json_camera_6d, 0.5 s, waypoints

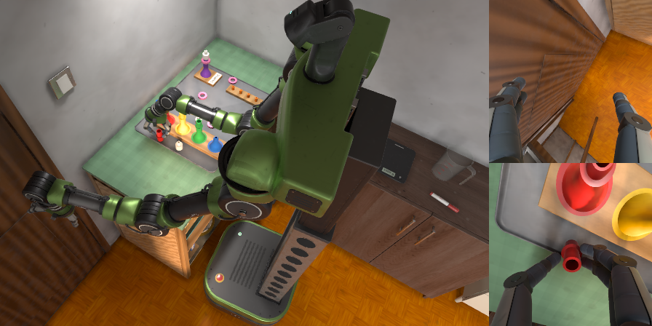R -381 -134 1561, -9 54 84, 100 3 9, 28, tips 0 -23 146, 12 23 147, -12 21 147. L -659 184 1215, -55 37 75, 81 44 38, 126, tips 0 75 145, 12 -74 147, -12 -74 147. Base. Camera 1325, 9 -54 -84
{"right": {"position": [-0.381, -0.134, 1.561], "rotation": [-0.021, -0.842, 0.539, 0.995, 0.033, 0.091], "gripper": 0.028, "thumb": [0.000, -0.023, 0.146], "index": [0.012, 0.023, 0.147], "middle": [-0.012, 0.021, 0.147]}, "left": {"position": [-0.659, 0.184, 1.215], "rotation": [0.192, -0.817, 0.544, 0.812, 0.444, 0.380], "gripper": 0.126, "thumb": [0.000, 0.075, 0.145], "index": [0.012, -0.074, 0.147], "middle": [-0.012, -0.074, 0.147]}, "base": [0.000, 0.000, 0.000]}

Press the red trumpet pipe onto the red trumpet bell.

{"right": {"position": [-0.381, -0.134, 1.560], "rotation": [-0.021, -0.842, 0.539, 0.995, 0.034, 0.092], "gripper": 0.003, "thumb": [0.000, -0.017, 0.145], "index": [0.012, 0.013, 0.147], "middle": [-0.012, 0.013, 0.147]}, "left": {"position": [-0.659, 0.184, 1.215], "rotation": [0.192, -0.817, 0.544, 0.811, 0.444, 0.380], "gripper": 0.126, "thumb": [0.000, 0.075, 0.145], "index": [0.012, -0.074, 0.147], "middle": [-0.012, -0.074, 0.147]}, "base": [0.000, 0.000, 0.000]}
